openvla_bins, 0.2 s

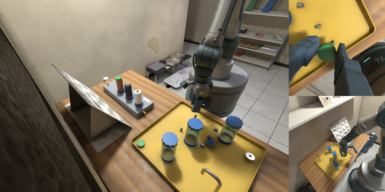R 242 36 673, 6 71 70, 18 -70 69, 33. Base. Camera 569, -4 -77 -64

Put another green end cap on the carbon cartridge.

97 107 129 128 128 128 91 128 128 128
